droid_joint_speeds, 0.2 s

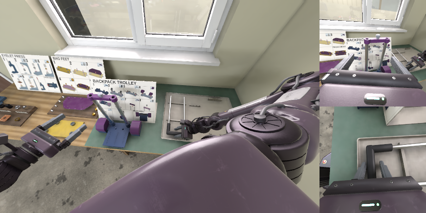R joints 52 89 -118 119 2 -5 -139, 300 -272 23, 39 43 -81, 80 -60 7, 40. L joints 37 94 -65 130 7 16 -110, 465 168 327, 58 -78 -22, -80 -60 0, 110. Torso joints 759. Base. Head -30 54. Camera 117 -37 710, 51 -29 -81, -50 -87 0

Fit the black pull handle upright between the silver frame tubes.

[0.02, -0.01, 0.02, 0.02, -0.07, -0.06, 0.02, 1.00, 0.00, 0.00, 0.00, 0.00, 0.00, 0.00, 0.00, 0.00, 0.000, 0.000, 0.000, 0.00, 0.00, 0.00]
